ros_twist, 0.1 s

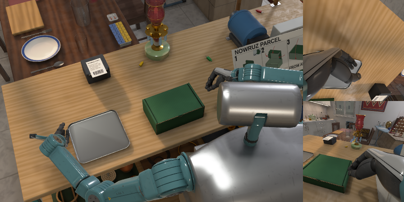R 514 -89 183, 1 57 -82, 100 -1 0, 0, tips 15 41 124, 21 51 126, 4 49 125. L 558 554 96, 94 -29 -19, 18 -6 98, 24, tips 15 -27 124, 21 -66 125, 4 -66 125. Base. Camera -405 394 1367, 61 -15 -78, -28 -96 -4

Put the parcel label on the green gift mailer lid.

right_twist: {linear: {x: 0.000, y: 0.000, z: 0.000}, angular: {x: 0.00, y: 0.00, z: 0.00}}
right_gripper: {position: 0.000}
right_thumb: {thumb_x: 0.000, thumb_y: 0.000, thumb_z: 0.000}
right_index: {index_x: 0.000, index_y: 0.000, index_z: 0.000}
right_middle: {middle_x: 0.000, middle_y: 0.000, middle_z: 0.000}
left_twist: {linear: {x: 0.000, y: 0.000, z: 0.000}, angular: {x: 0.00, y: 0.00, z: 0.00}}
left_gripper: {position: 0.024}
left_thumb: {thumb_x: 0.000, thumb_y: 0.000, thumb_z: 0.000}
left_index: {index_x: 0.000, index_y: 0.000, index_z: 0.000}
left_middle: {middle_x: 0.000, middle_y: 0.000, middle_z: 0.000}
cmd_vel: {linear: {x: 0.029, y: 0.133}, angular: {z: -0.54}}
